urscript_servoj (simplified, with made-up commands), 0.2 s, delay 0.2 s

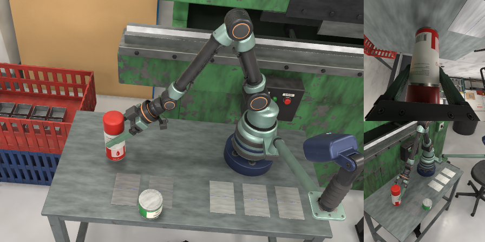R joints -8 18 135 -22 0, 475 65 125, 76 10 -65, -14 99 0, 65. Camera 294 854 1013, -4 -70 -71, -100 -4 9
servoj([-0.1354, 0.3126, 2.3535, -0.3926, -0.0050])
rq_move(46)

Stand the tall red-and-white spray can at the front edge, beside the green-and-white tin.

servoj([-0.3477, 0.3330, 2.2957, -0.3614, 0.0007])
rq_move(73)
